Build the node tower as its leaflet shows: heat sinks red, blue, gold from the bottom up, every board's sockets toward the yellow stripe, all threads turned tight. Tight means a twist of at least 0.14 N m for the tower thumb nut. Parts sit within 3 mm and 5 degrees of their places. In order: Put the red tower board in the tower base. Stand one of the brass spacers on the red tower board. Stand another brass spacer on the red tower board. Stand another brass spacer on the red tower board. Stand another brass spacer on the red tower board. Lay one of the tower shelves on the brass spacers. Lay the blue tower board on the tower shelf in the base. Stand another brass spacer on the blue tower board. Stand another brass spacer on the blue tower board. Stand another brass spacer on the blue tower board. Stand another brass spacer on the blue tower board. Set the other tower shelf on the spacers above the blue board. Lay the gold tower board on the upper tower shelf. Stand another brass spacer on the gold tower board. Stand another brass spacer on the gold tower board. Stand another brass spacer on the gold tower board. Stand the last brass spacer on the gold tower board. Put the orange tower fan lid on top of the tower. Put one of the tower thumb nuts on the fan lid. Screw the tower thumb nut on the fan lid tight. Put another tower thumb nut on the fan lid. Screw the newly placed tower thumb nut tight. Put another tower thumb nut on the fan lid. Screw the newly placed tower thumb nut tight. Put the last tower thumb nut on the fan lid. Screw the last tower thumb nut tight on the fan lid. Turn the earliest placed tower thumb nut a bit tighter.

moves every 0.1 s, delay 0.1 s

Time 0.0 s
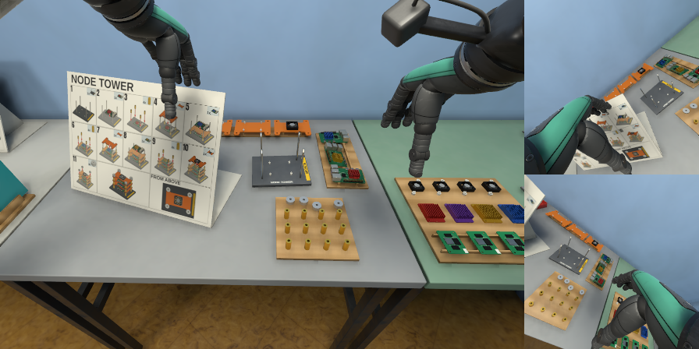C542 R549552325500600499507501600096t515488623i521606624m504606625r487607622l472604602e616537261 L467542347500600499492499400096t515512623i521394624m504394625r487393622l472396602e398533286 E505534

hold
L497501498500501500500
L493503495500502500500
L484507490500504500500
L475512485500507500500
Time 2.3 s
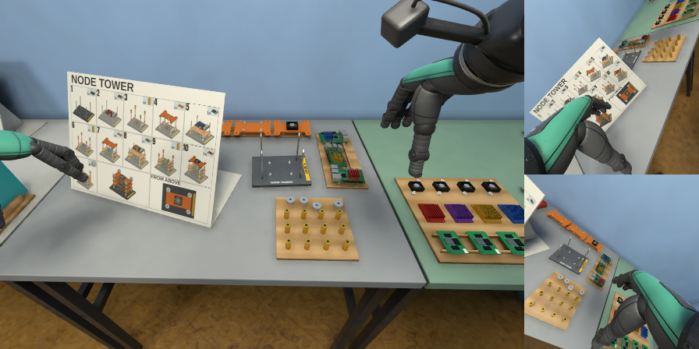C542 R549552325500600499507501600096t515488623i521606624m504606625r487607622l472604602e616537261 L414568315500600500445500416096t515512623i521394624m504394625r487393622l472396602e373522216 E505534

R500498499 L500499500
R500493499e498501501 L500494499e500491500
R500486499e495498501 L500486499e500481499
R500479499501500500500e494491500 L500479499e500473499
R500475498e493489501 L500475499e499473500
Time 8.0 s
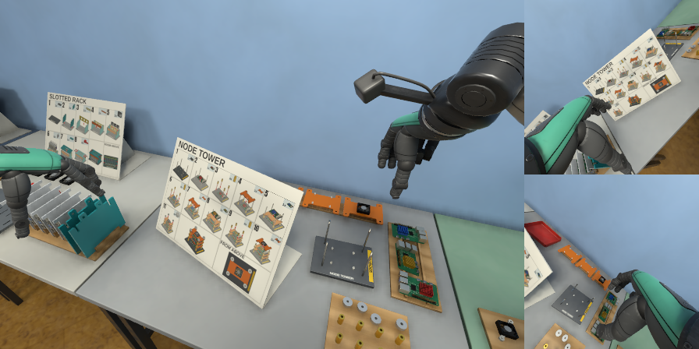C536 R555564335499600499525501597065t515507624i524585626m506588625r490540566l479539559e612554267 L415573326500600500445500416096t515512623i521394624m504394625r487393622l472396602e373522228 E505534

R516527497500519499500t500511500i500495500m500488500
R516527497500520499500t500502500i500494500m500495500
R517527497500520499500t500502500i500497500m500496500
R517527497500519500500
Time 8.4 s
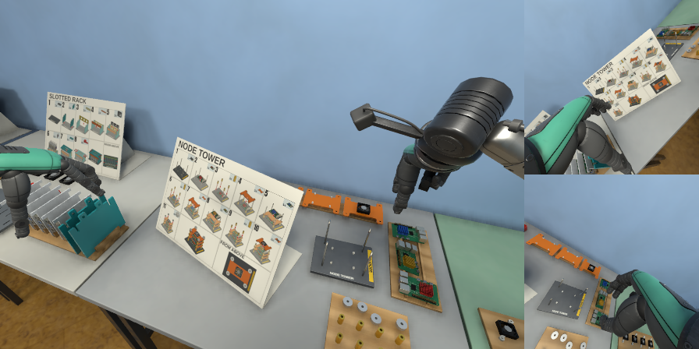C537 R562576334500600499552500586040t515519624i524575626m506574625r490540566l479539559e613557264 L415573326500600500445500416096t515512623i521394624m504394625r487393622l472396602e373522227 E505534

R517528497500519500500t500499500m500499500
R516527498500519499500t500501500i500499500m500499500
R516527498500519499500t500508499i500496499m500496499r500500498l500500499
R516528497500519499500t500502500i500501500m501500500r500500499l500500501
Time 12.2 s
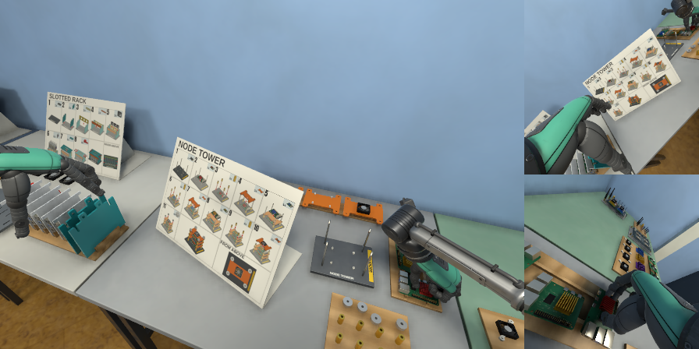C537 R597643330503600499592497461027t515526624i524567625m506568625r490540566l479539560e601577263 L415573326500600500445500416096t515512623i521394624m504394625r487393622l472396602e373522227 E505534

Rt500499500i500494500m500495500
Rt500506499i499498499m500498499r500500499l500500499
Rt501514496i499496498m500496498r500500497l500500497
Rt502520494i499494498m500495497l501500497
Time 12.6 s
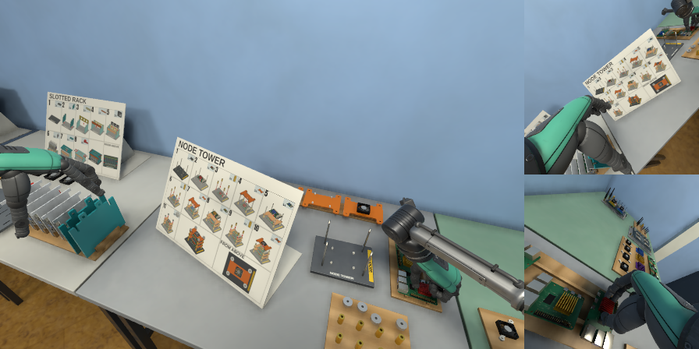C536 R597643330503600499592497461023t515525625i524563626m506564626r490540566l479539560e601577263 L415573326500600500445500416096t515512623i521394624m504394625r487393622l472396602e373522227 E505534

Ri499493498m500493497r500500497
Ri499491497m500491496r500500497l501501498
Rt501516496i499490497m500491497l501500498
Rr500500497l500500498
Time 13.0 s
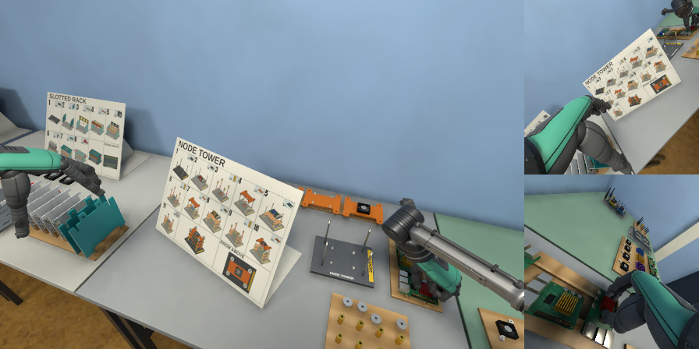C537 R597643330503600499592497461021t515529624i524565625m506565625r490540562l479540556e601577263 L415573326500600500445500416096t515512623i521394624m504394625r487393622l472396602e373522227 E505534

Rr500500497l500500498
hold
Rt502517495i498492498m499492497r500501497l500501498
R500498500
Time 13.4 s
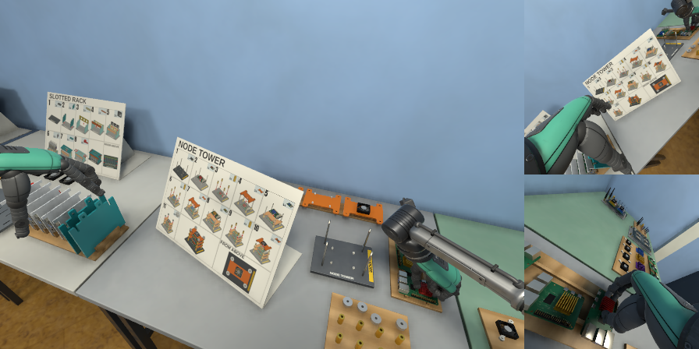C537 R597643330503600499592497461021t515528624i524564625m507565625r490540559l479540554e601577263 L415573326500600500445500416096t515512623i521394624m504394625r487393622l472396602e373522227 E505534

R500495500
R500490500r500501499l500501499
R500484500e506493500
R500483499e506492500
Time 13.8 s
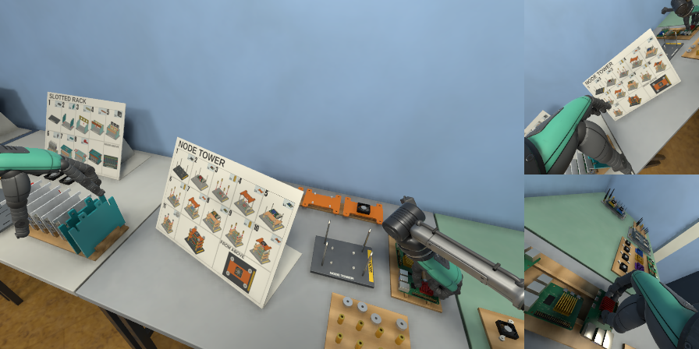C537 R597641330503600499592497461021t515529624i523565625m506565625r490541557l478541552e602576263 L415573326500600500445500416096t515512623i521394624m504394625r487393622l472396602e373522227 E505534

R500487499r499501499l500501499
R500492500
hold
hold
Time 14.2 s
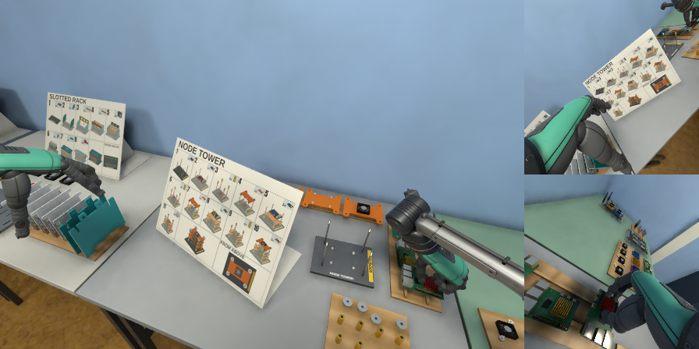C536 R597636330503600499592497461021t515529624i523565625m506565625r490542556l478542551e604574263 L415573326500600500445500416096t515512623i521394624m504394625r487393622l472396602e373522228 E505534

hold
R499498501500497500500
R497497501500493500500
R495495502500490500500
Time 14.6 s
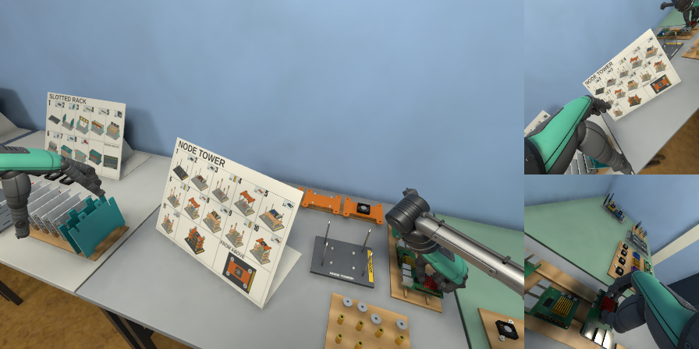C536 R597635330503600499593497464021t515529624i523565625m506565625r490542556l478542551e604574263 L415573326500600500445500416096t515512623i521394624m504394625r487393622l472396602e373522227 E505534

R494494503500488500500
R493492504500485500500
R491491504500482500500
R490491505501481500500
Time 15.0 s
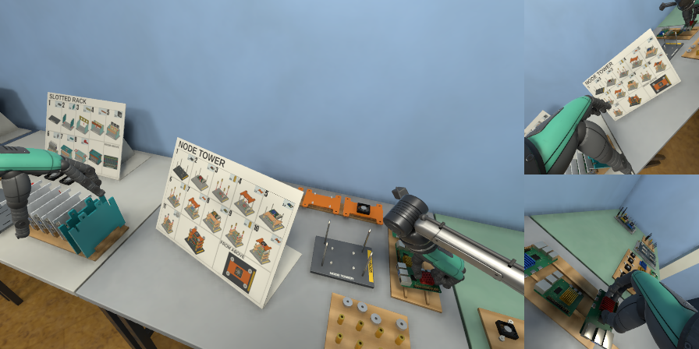C536 R594632332503600499599497483021t515529624i523565625m506565625r490542556l478542551e606573262 L415573326500600500445500416096t515512623i521394624m504394625r487393622l472396602e373522227 E505534

R491491505500481500500
R491491505500481500500
R491490505500481500500
R491491504500481500500e509490495
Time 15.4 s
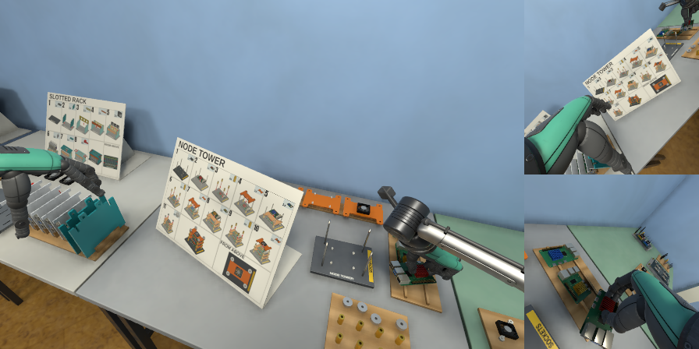C536 R590629334503600501599497512021t515529624i523565625m506565625r490542556l478542551e609570260 L415573326500600500445500416096t515512623i521394624m504394625r487393622l472396602e373522227 E505534

R491491504500481500500e510489495
R491491504500481500500
R491490505500481500500
R491490505500481501500
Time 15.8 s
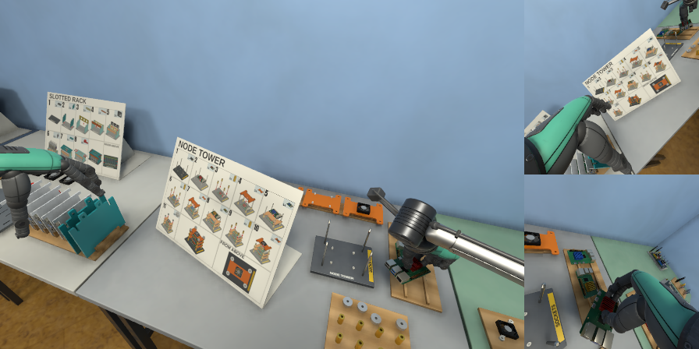C537 R586625336503600501592496539021t515529624i523565625m506565625r490542556l478542551e613566258 L415573326500600500445500416096t515512623i521394624m504394625r487393622l472396602e373522227 E505534

R491491505500481501500
R491491504500481500500
R490492504500481500500
R491492505500481500500
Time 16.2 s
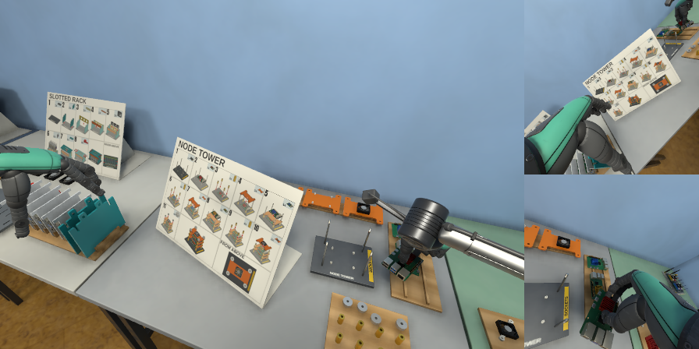C537 R582621338502600502577497564021t515529624i523565625m506565625r490542556l478542551e616563255 L415573326500600500445500416096t515512623i521394624m504394625r487393622l472396602e373522227 E505534

R491492505501481500500
R491493505501481500500
R491494504500481500500
R491494505500481500500
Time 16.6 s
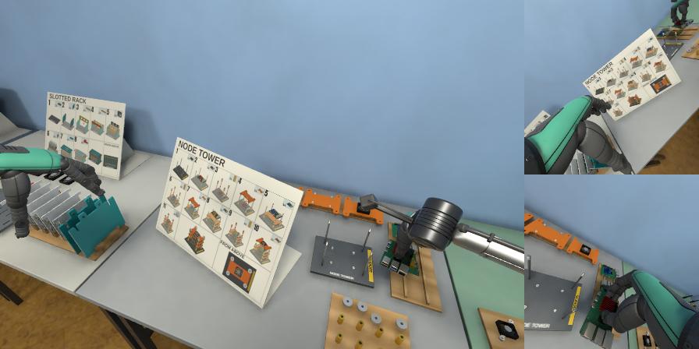C537 R578618340502600503556496583021t515529624i523565625m506565625r490542556l478542551e618561253 L415573326500600500445500416096t515512623i521394624m504394625r487393622l472396602e373522227 E505534

R491494505500481500500
R491495504500481500500
R491496504500481500500e504491497
R491496505500481500500t500517495r500501500
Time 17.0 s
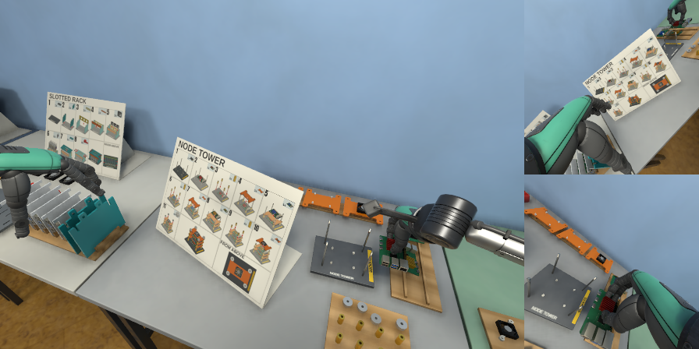C537 R574616342501600503530496595021t515529624i523565625m506565625r490542556l478542551e620558250 L415573326500600500445500416096t515512623i521394624m504394625r487393622l472396602e373522227 E505534

R491496505500481500500
R491497504500481501500
R491497505500481501500
R491497505500481500500
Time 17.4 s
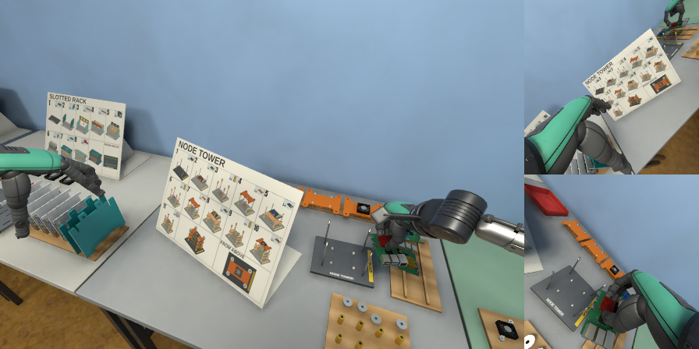C536 R570615344500600504502496600021t514529624i523564625m506565625r490543556l478542551e621556250 L415573326500600500445500416096t515512623i521394624m504394625r487393622l472396602e373522227 E505534

R490498504500481500500
R491498505500481500500
R491498505500481500500
R491499505500481500500
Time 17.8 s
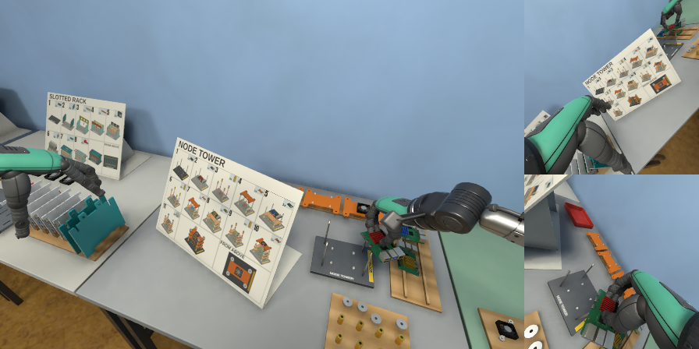C536 R566614346499600503474496597021t514529624i523564625m506565625r490543556l478542551e621555251 L415573326500600500445500416096t515512623i521394624m504394625r487393622l472396602e373522227 E505534

R491500504500480500500
R491499504500480500500
R490499504500481500500
R490500505500481500500
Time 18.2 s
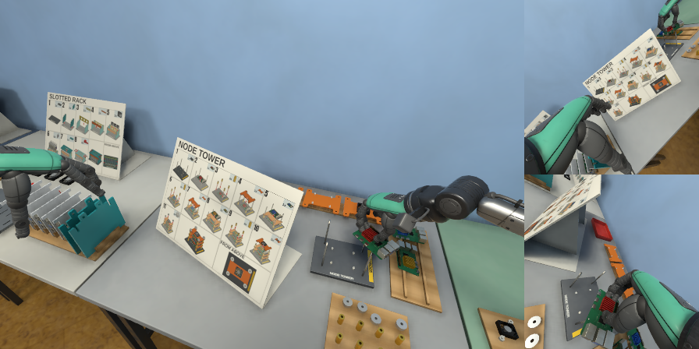C536 R561614348498600503448496585021t514529624i523564625m506565625r490543556l478542551e619555254 L415573326500600500445500416096t515512623i521394624m504394625r487393622l472396602e373522227 E505534

R491500505500481500500t502517495i500492498
R491499505501481500500
R490499504501480500500
R491500504500480499500
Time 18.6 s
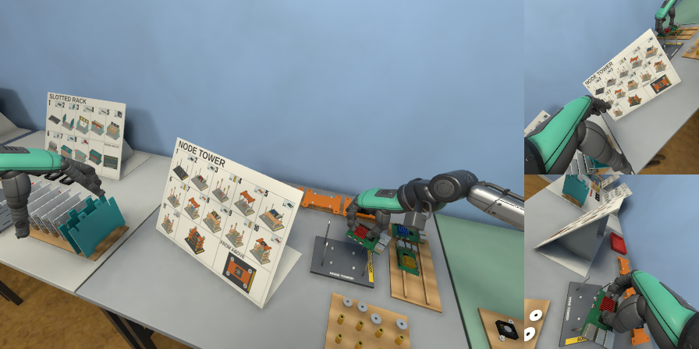C536 R557614350497600503426496567021t515529624i524564625m506565625r490543556l478542551e616557259 L415573326500600500445500416096t515512623i521394624m504394625r487393622l472396602e373522227 E505534

R491500505500481499500e488502517
R491500505500481500500e487501519
R491501504500481500500
R491503503500483500500
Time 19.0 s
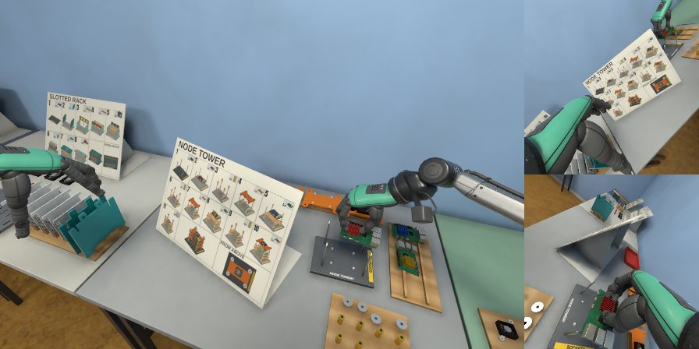C536 R554614352497600502410496544021t515529624i525564625m506565625r490543556l478542551e611558266 L415573326500600500445500416096t515512623i521394624m504394625r487393622l472396602e373522227 E505534

R493504504500486500500
R496509502500491500500
R498511501500496499500
R500508500
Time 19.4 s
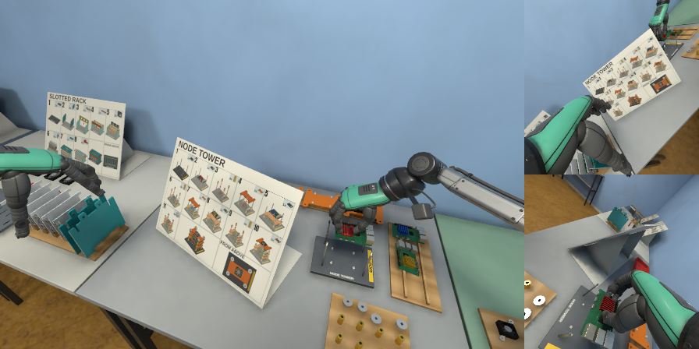C537 R551617353496600502404496527021t515529624i525564625m506565625r490543556l478542551e606560271 L415573326500600500445500416096t515512623i521394624m504394625r487393622l472396602e373522227 E505534

Rt503517495
hold
hold
R503500501499502501500
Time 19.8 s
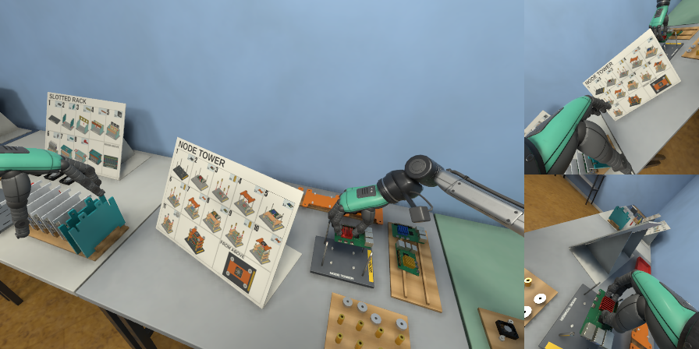C536 R551618353497600502404497527021t516528624i525564626m506565625r490543556l478542551e605561271 L415573326500600500445500416096t515512623i521394624m504394625r487393622l472396602e373522227 E505534

R505502502499503501500
R504513502499503501500
R502525501
R501531500
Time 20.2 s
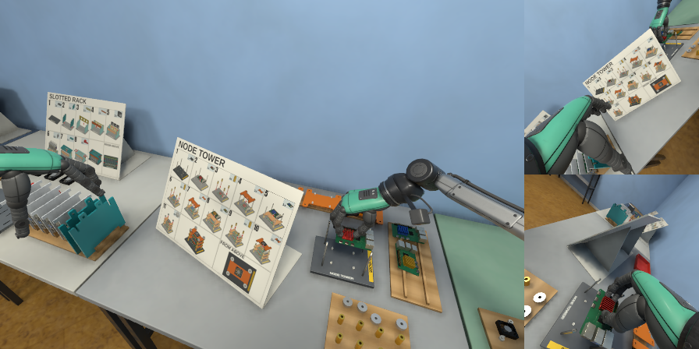C536 R552622354496600500405496530021t516528624i525564626m506565625r490543556l478542551e605562271 L415573326500600500445500416096t515512623i521394624m504394625r487393622l472396602e373522228 E505534

R500532500
R500530500
R500526500
R500518500
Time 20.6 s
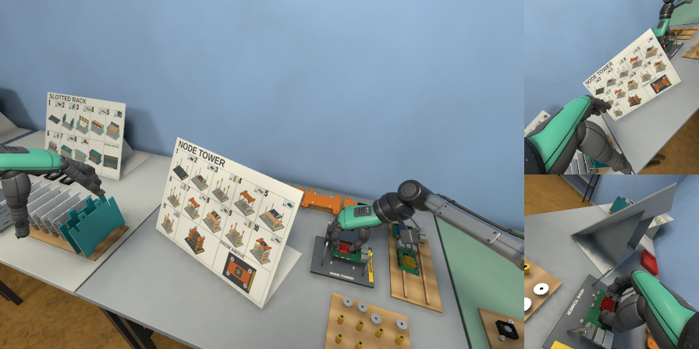C537 R553636354496600500405496530021t516528624i525564626m506565625r490543556l478542551e601567272 L415573326500600500445500416096t515512623i521394624m504394625r487393622l472396602e373522227 E505534

R500511500
R500505500
hold
hold
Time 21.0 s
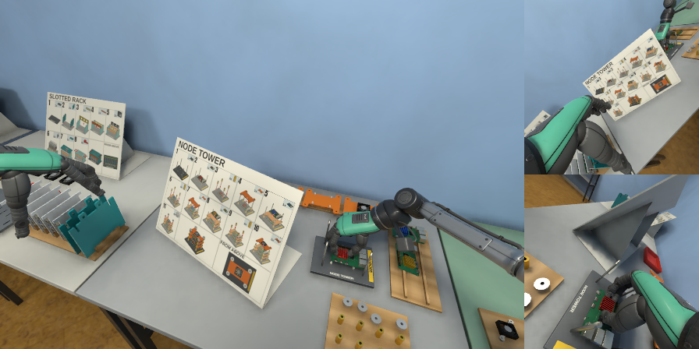C536 R553640354496600501405496530021t516528624i525564626m506565625r490543556l478542551e599570272 L415573326500600500445500416096t515512623i521394624m504394625r487393622l472396602e373522227 E505534

hold
R500502500499499499500
R499504501499498498500
R499506501
R500506500
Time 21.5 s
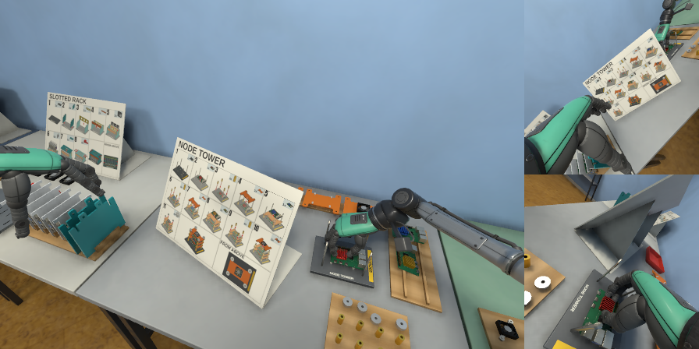C536 R552641354498600500404498529021t516528624i525564626m506565625r490543556l478542551e597570273 L415573326500600500445500416096t515512623i521394624m504394625r487393622l472396602e373522227 E505534

hold
R500501500
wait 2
Rt501513496i498494498m500494498
Rt500504499i499498499m500498499
Rt500499500i500501500m500501500
Rt500499500i501501500
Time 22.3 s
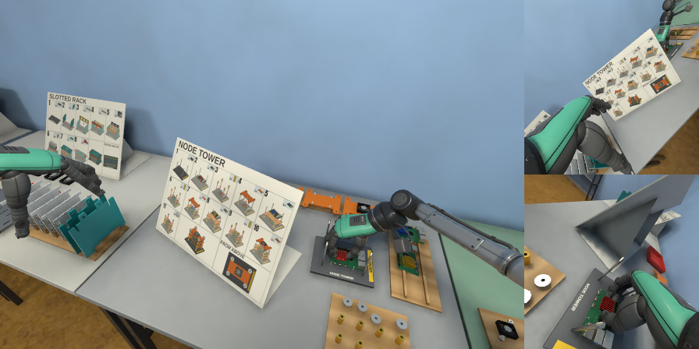C536 R552643354498600500404498529022t516528624i524565625m506565625r490543556l478542551e597571273 L415573326500600500445500416096t515512623i521394624m504394625r487393622l472396602e373522228 E505534

Rt500498500i501502500m500502500
Rt500498500i500503500m500503500
Rt500495500i500506500m500505500r500499501l500499501
Rt500494500i499505500r500499502l501498504
Ri499503500r500498506l500499503
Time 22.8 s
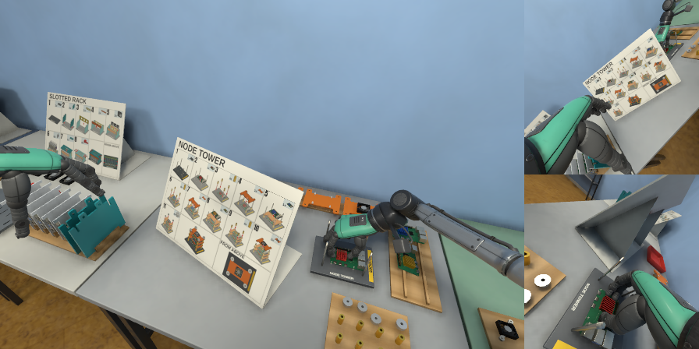C536 R552643354498600500404498529031t516524624i525570625m506570625r490542557l478542551e597571273 L415573326500600500445500416096t515512623i521394624m504394625r487393622l472396602e373522227 E505534

Rt499496500i499500500r500499504l501498505
Rt499498500r500497504l500500503
Rr500498503l500500503
Rr500499503l500500502
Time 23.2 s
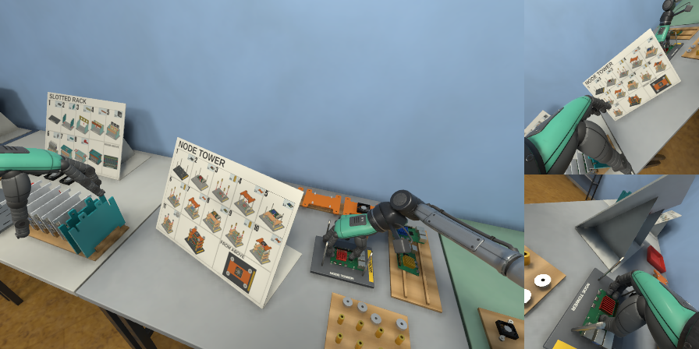C536 R552643354498600500404498529036t515520624i524571625m506571625r490539562l478540557e597571273 L415573326500600500445500416096t515512623i521394624m504394625r487393622l472396602e373522227 E505534

Rt499500500
Rt500501500
Rr500501501l501500501
R500499500r500501501
R500493500t500501500r500501501l500499501e504494501
R500486500t500502500l500499501
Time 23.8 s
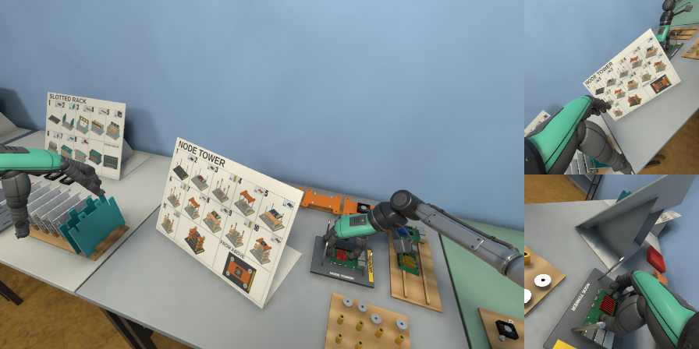C536 R552643354498600500404498529036t515521624i524571625m506571625r490540565l479540559e597571273 L415573326500600500445500416096t515512623i521394624m504394625r487393622l472396602e373522227 E505534

R500477500
R500471499t500501500
R500468500
R501468500
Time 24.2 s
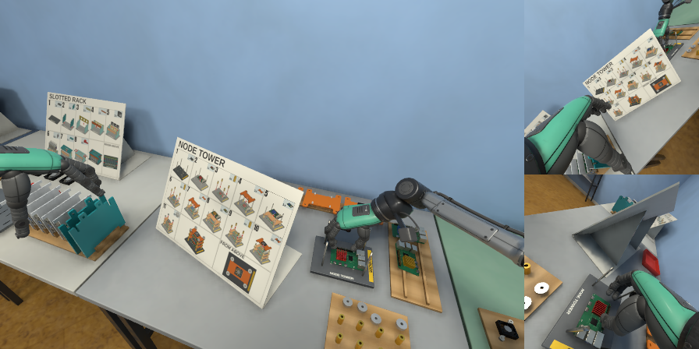C536 R552632354498600500404498529034t515522624i524571625m506571625r490540566l478539560e600567273 L415573326500600500445500416096t515512623i521394624m504394625r487393622l472396602e373522227 E505534

R500468500
R500469500
R500475500
R500481500
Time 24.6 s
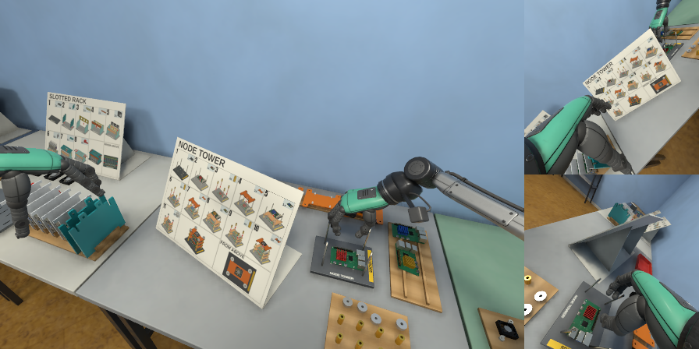C536 R552619354498600500404498529034t515522624i524571625m506571625r490540566l478539560e604562272 L415573326500600500445500416096t515512623i521394624m504394625r487393622l472396602e373522227 E505534

R500490499
R500497500
hold
hold
R499500495500499500500t500502500i500497500m500497500e504496498
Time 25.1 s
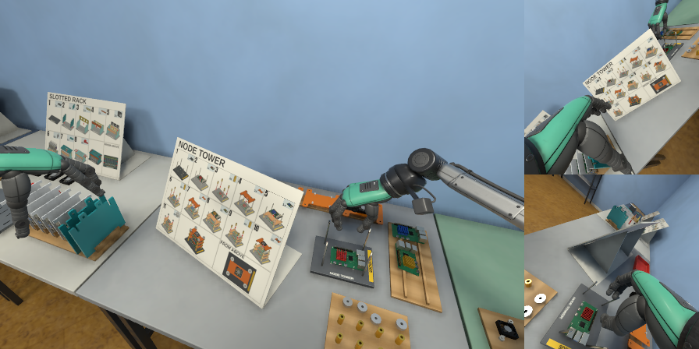C536 R552616354498600500404498529034t515522624i524571625m506571625r490540566l478539560e605560272 L415573326500600500445500416096t515512623i521394624m504394625r487393622l472396602e373522227 E505534

R497500488t500504500i500495500m500495500
R495500478500497501500t500504500
R492503469500496501500t499500500i500499500m500499500
R491509462501495501500t500505499i500497499m500498499l500500499
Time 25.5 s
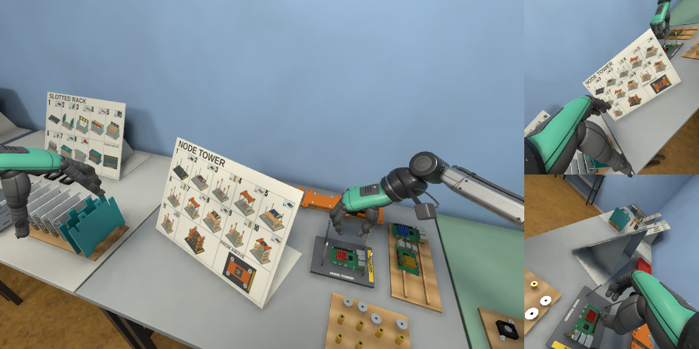C537 R551616349497600500404498526027t515525624i524567625m506567625r490540566l478539560e608559269 L415573326500600500445500416096t515512623i521394624m504394625r487393622l472396602e373522227 E505534

R490516458501495501500t500501500i500499500m500499500l501500500
R490521458500495502500t501503500i500498500m500498500
R490523459500495502500t501507498i500496499m500496499r500500498l500500498
R490525460500495501500t500500501i500501500m500501500r500500501l499500500e510501480
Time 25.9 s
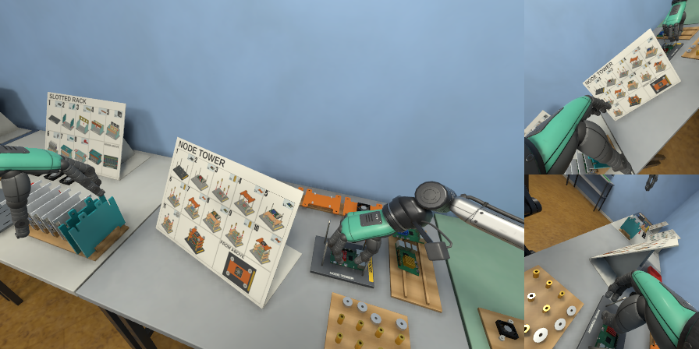C536 R547622332496600501402496520023t515528624i524565625m506566625r490540566l479539560e614561259 L415573326500600500445500416096t515512623i521394624m504394625r487393622l472396602e373522228 E505534

R490525461500495501500m500501501r500500501l500500501e508500483
R492523467500496501500t499496501i500503501m500502501
R493521474500496501500
R496518485
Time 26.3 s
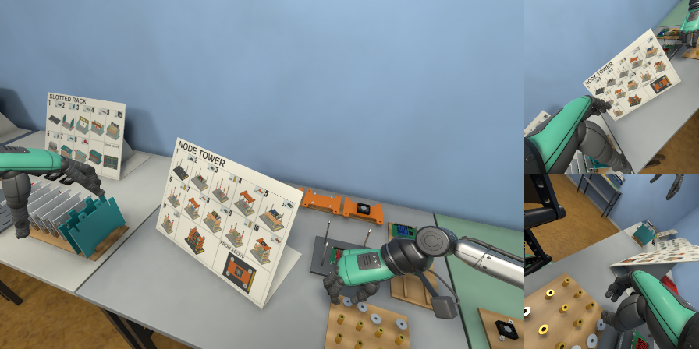C536 R543632316494600501401494513023t515528625i524566625m506566626r490540566l479539560e618562251 L415573326500600500445500416096t515512623i521394624m504394625r487393622l472396602e373522228 E505534

R499513495
R500507500
R500502500
hold
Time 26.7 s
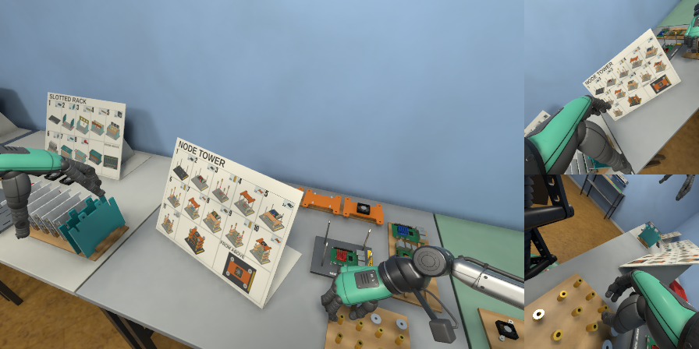C536 R542638312493600501401493511024t515527624i524566626m506566625r490540566l479539560e618564250 L415573326500600500445500416096t515512623i521394624m504394625r487393622l472396602e373522227 E505534

hold
R502504502
R503509503500500501500
R502512502
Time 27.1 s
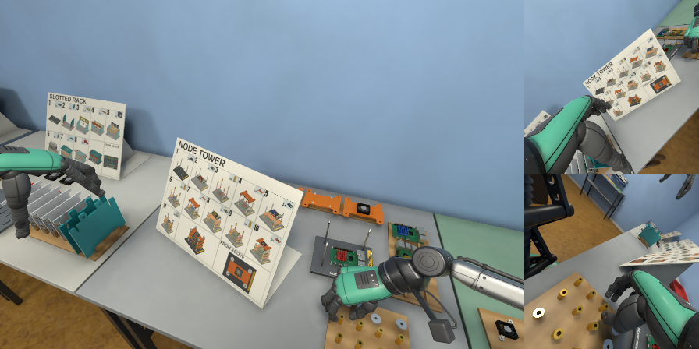C536 R542639312493600501401493511024t515527624i524566626m506566625r490540566l479539560e618564250 L415573326500600500445500416096t515512623i521394624m504394625r487393622l472396602e373522228 E505534

R501512501
R500507500
hold
hold
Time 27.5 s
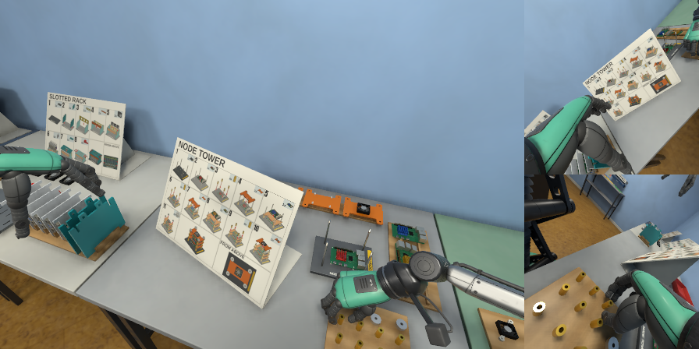C536 R543643313492600501401492511024t515527624i524566626m506566625r490540566l479539560e616566250 L415573326500600500445500416096t515512623i521394624m504394625r487393622l472396602e373522228 E505534

Rt500503500i500497500m500497500
Rt500506500i500494500m500495500
Rm500495500
Rt500504500i500494500m500495500
Rt500504500i500494500m500495500
